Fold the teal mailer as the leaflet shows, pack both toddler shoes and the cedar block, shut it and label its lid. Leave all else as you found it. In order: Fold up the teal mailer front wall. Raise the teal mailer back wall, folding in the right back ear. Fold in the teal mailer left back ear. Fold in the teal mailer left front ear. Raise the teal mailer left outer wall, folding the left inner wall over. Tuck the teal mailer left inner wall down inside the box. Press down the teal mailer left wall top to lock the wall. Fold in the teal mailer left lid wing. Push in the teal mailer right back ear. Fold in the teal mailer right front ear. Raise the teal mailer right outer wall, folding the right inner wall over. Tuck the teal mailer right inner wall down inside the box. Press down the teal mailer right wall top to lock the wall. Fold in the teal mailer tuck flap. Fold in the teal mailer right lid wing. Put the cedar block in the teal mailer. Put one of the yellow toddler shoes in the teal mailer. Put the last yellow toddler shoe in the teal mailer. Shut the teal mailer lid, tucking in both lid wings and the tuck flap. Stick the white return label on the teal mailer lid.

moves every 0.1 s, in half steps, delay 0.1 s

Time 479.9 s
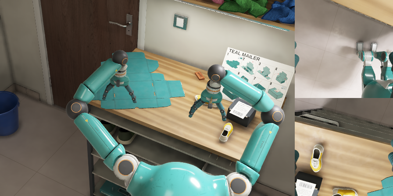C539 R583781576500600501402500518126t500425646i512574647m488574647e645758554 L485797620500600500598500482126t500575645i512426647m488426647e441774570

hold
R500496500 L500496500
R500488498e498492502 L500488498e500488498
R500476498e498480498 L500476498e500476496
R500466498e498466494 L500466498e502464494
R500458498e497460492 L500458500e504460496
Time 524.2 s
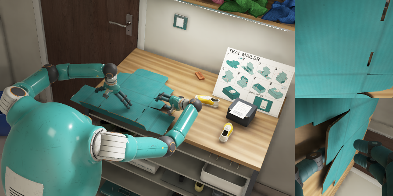C539 R537827651435545562446416504034t500471647i512521646m488522647e537806551 L476831655505598518411496546126t500602626i512399630m488398629e399782643

Rt500505499 L509534509
Rt500505499 L501536502
Rt500505498 L498530501
L497532499501500502500i500499499
Rt500504498 L497538499
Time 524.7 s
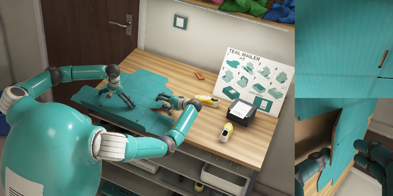C539 R537827651435545562446416504030t500475646i512521646m488522647e537806551 L480837658508598515411500546126t500602626i512397628m488397628e401784641

Rt500503499 L497534499i500501501
hold
Li500502502
Rt500502500 Li500503502
Li500504503
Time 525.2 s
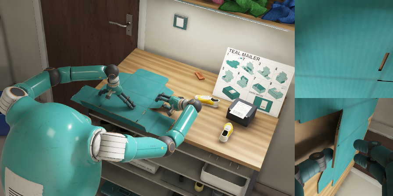C539 R537828651435545561446416504027t500478645i512521646m488522647e537806551 L480838659509598515411501546126t500602625i512395626m488397628e400785641

hold
R505496504t500501500 Li500504503
R506494506
Li500505503
Rt500501500 Li500505504
Li500505504
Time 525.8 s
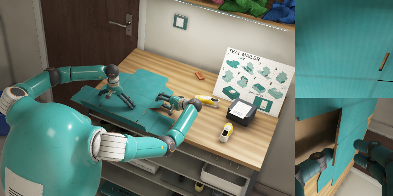C539 R537827651435545561446416504027t500478645i512521646m488522647e537806551 L480838659510598515411502546126t500602625i512397628m488397628e400785641

Li500505504
Rt500501500i500496500m500494500
Rt500499500 Li500506504
Rt500499500i500495500m500494500 Li500506505
Rt500501500i500495500m500494500
R502500504t500501500i500495500m500494500 Li500507505
Rt500501500i500495500m500494500 Lt500499501
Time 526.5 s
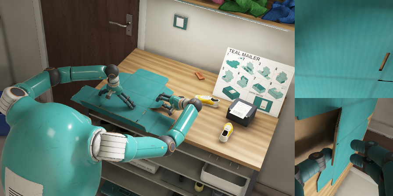C539 R537827651435545562446416504023t500476646i512517646m488515647e537806551 L480838659510598515411502546126t500602625i512396627m488397628e400785641

Ri500495500m500494500
Ri500495500m500494500
Ri500495500m500494500 Li500507505
Ri500495500 L497534499
Ri500495500
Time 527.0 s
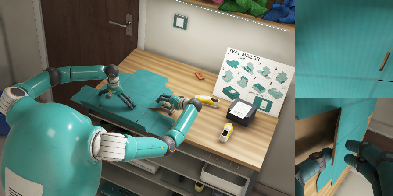C539 R537827651435545562446416504015t500476646i512510647m488507647e537806551 L480838658510598515411502546126t500603625i512397628m488397628e400785641

Rt500503499i500499499m500498499
Rt500509497i500496498m500494497 Li500508505
Rt500515495i500493496m500490495
Rt500517493i500490495m500489494
Rt500513495 Lt500498502i500507505
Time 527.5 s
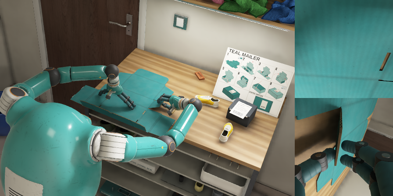C539 R537827651435545562446416504002t500482644i512503645m488500645e537806551 L480838658510598514411503546126t500603625i512398628m488397628e400785641

R501500502498500496500t500510496i500493497m500494497
R497494499492504486500t500509497m500494498
R491490496486510474500 Lt500497502
R486486494481512469500t500510496m500493497
R483488493481512469500t500512495i500493497m500492496
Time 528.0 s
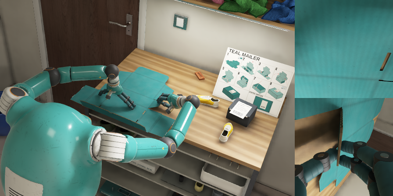C539 R536825651443554561438422510000t500484644i512502644m488498644e539807549 L480838658510598514411503546126t500603625i512398628m488397628e400785641

R482490496481510469500t500513495 Lt500497502
R482492496481510469500t500514495m500491496
R481494499481508469500
R481496503480508470500t500514494i500494497m500490495
R480498504479510468500
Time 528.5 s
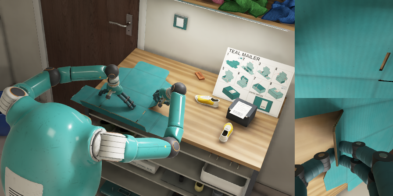C539 R533821650468576557420446527000t500484644i512500644m488499645e542803548 L480838658510598514411502546126t500602625i512397628m488397628e400785641

R478498505479510468500
R479500507479510468500
R479502507480510470500
R477504508480510470500 Li500508506
R479504507478508471500 Lt500497503
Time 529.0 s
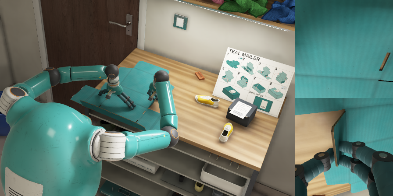C539 R528819652497589545412477541000t500484644i512500644m488498645e540795557 L480838658510598514411502546126t500602625i512397628m488397628e400785641

R483504502473506483500
R484502495468504495500
R485500490466502504500 Lt500496503i500509506
R485500485469502510500t500516493i500495498
R487502480476502510500
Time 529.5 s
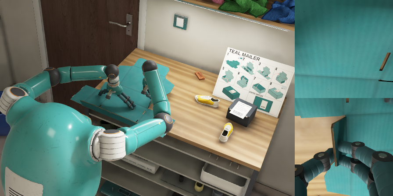C539 R524818652511596524412499547000t500483645i512499644m488498644e533786569 L480838658510598514411502546126t500603625i512397628m488397628e400785641

R487504475485500506500i500497499m500490496e504490500 Lt500496503
R488506473489500506500e512492493
R490508473489502506500e511496492
R490510473489502506500e510498493 Li500509506
R489514474489502506500e510500493
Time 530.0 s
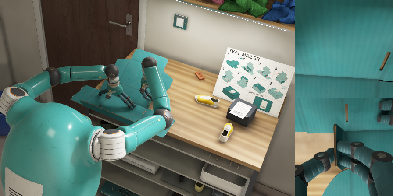C539 R521817646507599513412500547000t500483645i512498644m488499645e534783569 L480838658510598514411502546126t500602625i512397628m488397628e400785641

R489516474489502506500i500499500m500488495e510500493
R491518475489502506500e510502493
R492522477489500506500e509502491
R492524477489502506500e507502492 Lt500495503
R493526479489502506500e507504492
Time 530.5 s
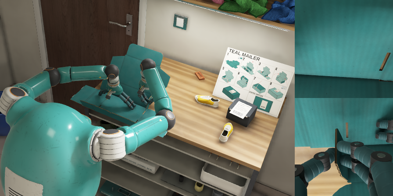C539 R517818640503600507411500546000t500484645i512499644m488500645e537782567 L480838658510598514411502546126t500602625i512397628m488397628e400785641

R494528480490502503500e507504492
R495532482490502503500m500486493e507506492 L497534499t500496503
R497532486493504504500e507504492
R496528493495514503500e504498495
R495522503495526503500e501490502
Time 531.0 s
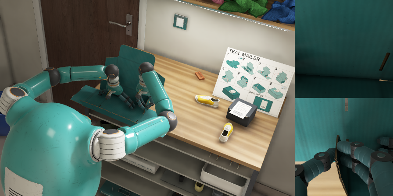C539 R514822635501600502412500547000t500484644i512499644m488500645e539782565 L480838658510598515411502546126t500602625i512397628m488397628e400785641

R494518510496534502500e498486508
R493516513496540502500e494494510
R494516514498542501500
R495518516500540500500
R498516517501540497500
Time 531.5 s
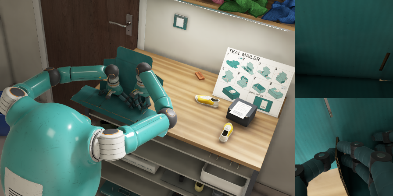C539 R511824636501600501429500570000t500484644i512499644m488501645e538779567 L480838658510598515411502546126t500602625i512397628m488397628e400785641

R500516516501538497500
R505516513499524498500
Li500509507
Ri500499500
hold
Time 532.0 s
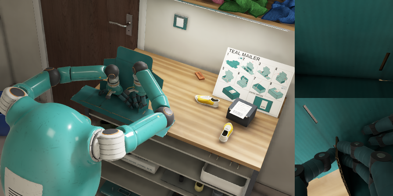C539 R508824639503600502446500584000t500485644i512499644m488502646e535780569 L480838658510598515411502546126t500602625i512397628m488397628e400785641

R511520503t500513494i500501500m500486493
R511526503t500511495i500503501m500487494 Li500511507
R513534502t500509496i500504501m500488495 Li500511508
R514540504t500507497m500489495 Li500511508
R512540505t500505498i500497498m500490496
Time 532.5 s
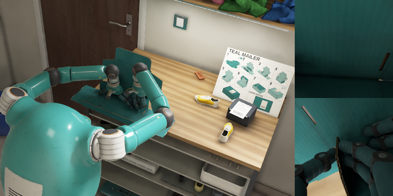C539 R508826639503600502446500584000t500486643i512502645m488503646e535781569 L480838658510598515411502546126t500602625i512397628m488397628e400785641

R511534503t500505499i500496498 Lt500497503
R511532503496502505500t500505499
R511530503492502511500i500500501 Li500511508
R508528502491502516500i500501501 Lt500496504
R508528502489502517500t500505499
